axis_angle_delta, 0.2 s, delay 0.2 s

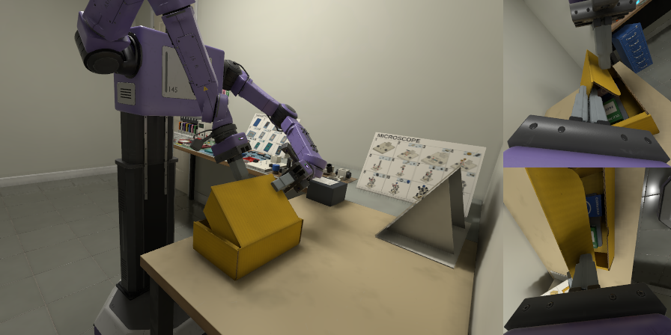R 457 -70 898, 48 12 -87, -88 8 -47, 0. L 516 -12 891, -3 -99 -15, -66 13 -74, 7. Base. Camera 857 -580 1106, -58 78 -25, 78 62 9

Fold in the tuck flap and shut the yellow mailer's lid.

right position: -1.2 0.1 -4.2; rotation: -0.03 -1.00 0.02 4.6
left position: -1.8 0.2 -2.8; rotation: -0.11 -0.99 -0.02 17.3; gripper: 0.0
